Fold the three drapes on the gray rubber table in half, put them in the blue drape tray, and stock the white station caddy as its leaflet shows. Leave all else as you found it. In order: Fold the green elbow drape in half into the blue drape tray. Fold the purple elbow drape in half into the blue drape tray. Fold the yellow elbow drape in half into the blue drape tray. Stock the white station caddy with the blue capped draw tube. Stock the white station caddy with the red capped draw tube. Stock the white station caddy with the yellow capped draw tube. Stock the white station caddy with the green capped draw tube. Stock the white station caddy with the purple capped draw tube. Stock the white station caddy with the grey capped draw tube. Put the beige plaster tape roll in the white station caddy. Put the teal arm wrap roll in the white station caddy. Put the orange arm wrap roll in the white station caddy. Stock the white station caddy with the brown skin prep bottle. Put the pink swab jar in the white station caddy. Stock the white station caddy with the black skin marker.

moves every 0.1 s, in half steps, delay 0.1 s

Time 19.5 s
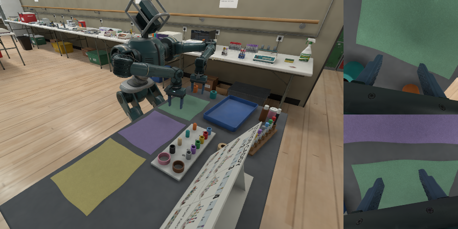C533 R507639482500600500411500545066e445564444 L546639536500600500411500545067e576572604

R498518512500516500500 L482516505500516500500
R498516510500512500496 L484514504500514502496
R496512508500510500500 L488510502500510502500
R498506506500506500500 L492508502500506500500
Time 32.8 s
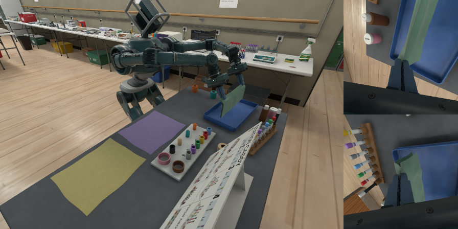C533 R573611456540585466435552555002e476559465 L614611504539586466435552556002e575566597

R551518479492502492500 L555518478492502490500
R547516481492502492500 L551516479492502490500
R541514481492502492500 L547514481492502490500
R537514481492502492500 L543514483494500492500
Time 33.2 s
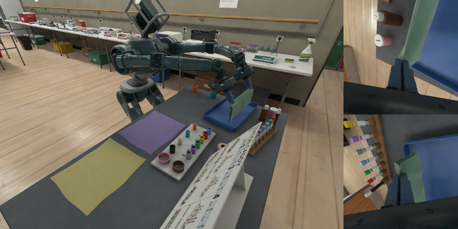C533 R584615451544581461439559553002e484565473 L626615499544581461440559554002e575571592

R530514485494502494500 L534514485496500494500
R524510487496502494500 L528510489496500494500
R516506490496502496500 L520506493496500496500
R510504494 L512502496
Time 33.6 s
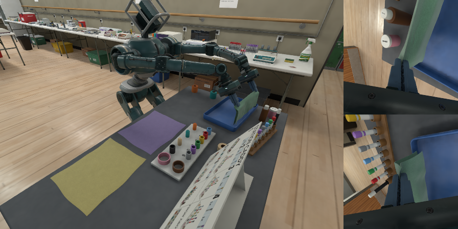C533 R590617449547577458443563552002e489571480 L633618496547577458443563552002e575574588

R504502496 L506500500
hold
hold
hold
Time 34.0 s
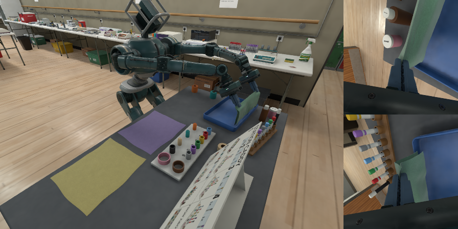C533 R591618448547577457443564551002e491572483 L634618495547577457443564551002e574574587

hold
hold
hold
hold
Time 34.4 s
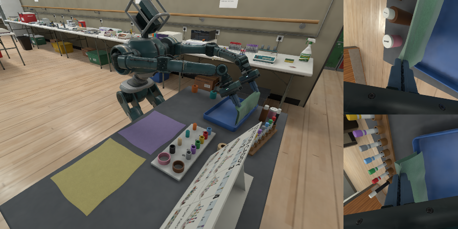C533 R591618448547577457443564551002e491572483 L634618495547577457443564551002e574574587

hold
hold
hold
hold
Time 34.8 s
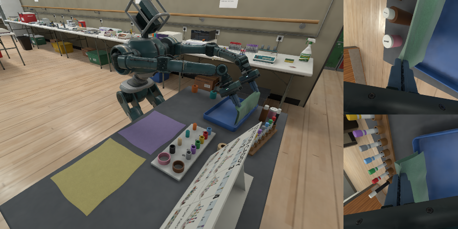C533 R591618448547577457443564551002e491572483 L634618495547577457443564551002e574574587

hold
hold
hold
hold
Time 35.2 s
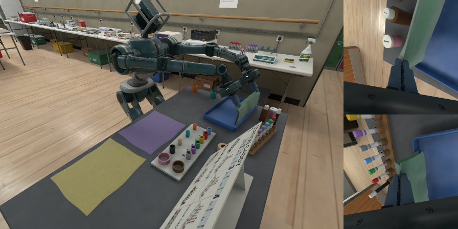C533 R591618448547577457443564551002e491572483 L634618495547577457443564551002e574574587

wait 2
R498502498 L500504502
R498506500 L500508502
R496512500 L498512504
R494518502 L496516506e502500506
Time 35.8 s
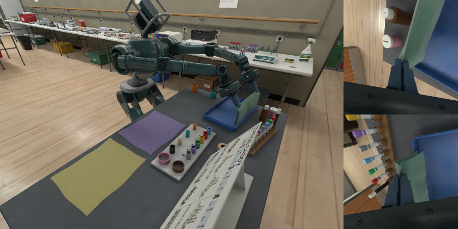C533 R591618448547577457443564551002e491573483 L634619495547577457443564551002e574575587

R494522504 L496522506e502500506
R492522504 L496522506
R492524504 L494524508
R492524506 L494524508
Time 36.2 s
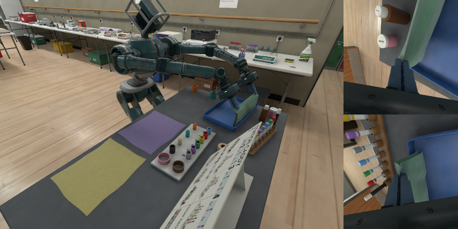C533 R590623449547577457443564551002e490573480 L633623496547577457443564551002e575575588

R490524506 L492524510
R488524508 L490524512
R486526512 L488526514
R482526513 L486526516
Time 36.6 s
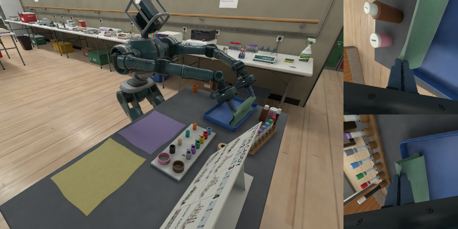C533 R588628451548577457443564551002e488574477 L631628498547577457443564551002e575577591

R482524513 L484524516
R482524513 L484524516
R482524513 L482524515
R480522515 L481522517
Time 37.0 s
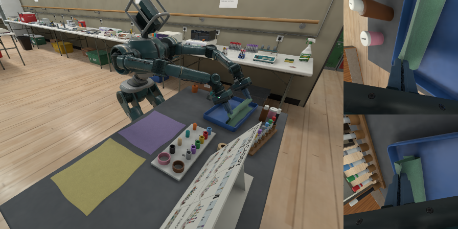C533 R585634454548577457443564551002e486574474 L627634501547577457443564551002e576579595

R480520515 L481522517
R482520515 L483522518
R482520515 L483520518
R480520515 L481518517
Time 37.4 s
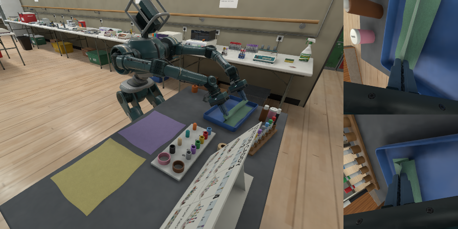C533 R581638458548577457443564551002e484574471 L623638505547577457443564551002e576581599

R482516515 L483516518
R484514514 L484514516
R484512514e496494496 L484514516
R482512513e494488496 L486512516e500500516
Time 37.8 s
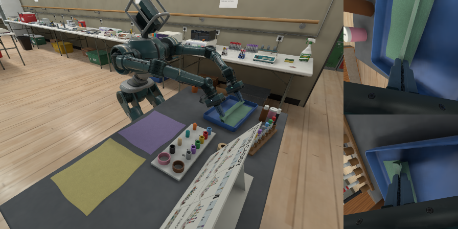C533 R577642461548577457443564551002e483573469 L619642508547577457443564551002e576582604

R484510514 L486510516e500496514
R484508512 L486508514
R482510513 L484510514
R484510514 L486510516
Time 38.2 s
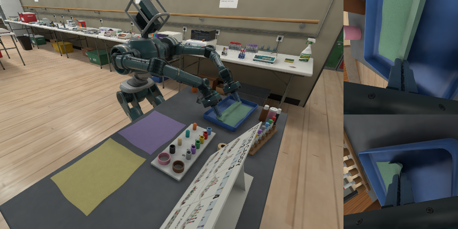C533 R573644464548577457443564551002e482572468 L616644511547577457443564551002e576582607

R486508512 L488508516
R486508512 L488508514
R488506510 L490506512
R490504506 L492504510
